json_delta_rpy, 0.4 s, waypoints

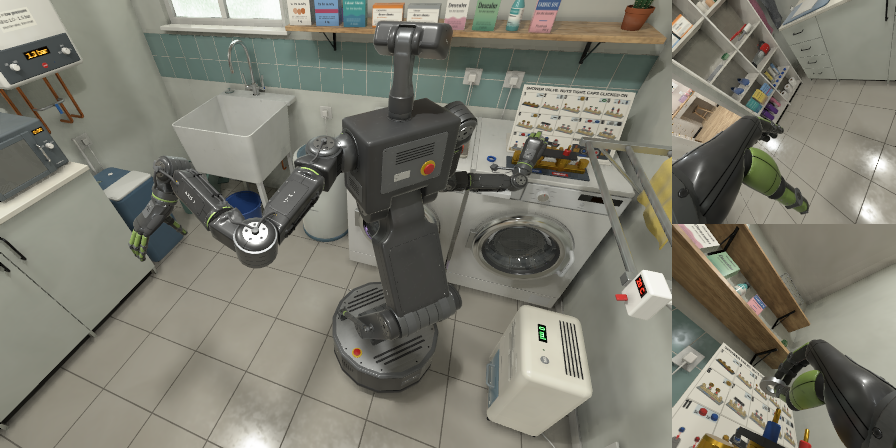R 117 -735 1000, 48 -88 -5, 2 -5 100, 3, tips 15 39 124, 23 57 125, 6 57 125, -10 43 56, -22 41 51. L 75 698 1084, 0 -1 -100, 24 -97 1, 96, tips 15 12 123, 21 -106 124, 4 -106 125, -13 -107 122, -28 -104 102. Base. Camera -689 468 1700, 68 -25 -68, -39 -92 -5

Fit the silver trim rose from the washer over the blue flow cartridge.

{"right": {"position": {"x": -9.9, "y": -24.4, "z": -3.8}, "rotation": {"roll": -5.6, "pitch": -2.8, "yaw": 0.2}, "grip": 0.00, "thumb": {"thumb_x": 2.2, "thumb_y": 16.0, "thumb_z": -6.1}, "index": {"index_x": -1.3, "index_y": -8.0, "index_z": -2.9}, "middle": {"middle_x": 0.1, "middle_y": -6.5, "middle_z": -3.1}, "ring": {"ring_x": -0.3, "ring_y": -0.6, "ring_z": 0.1}, "little": {"little_x": 0.9, "little_y": -1.3, "little_z": 1.4}}, "left": {"position": {"x": 0.1, "y": -0.2, "z": 0.2}, "rotation": {"roll": 0.1, "pitch": 0.2, "yaw": -0.2}}, "base": {"forward": 0.1, "left": -0.2, "turn_left": 0.0}}
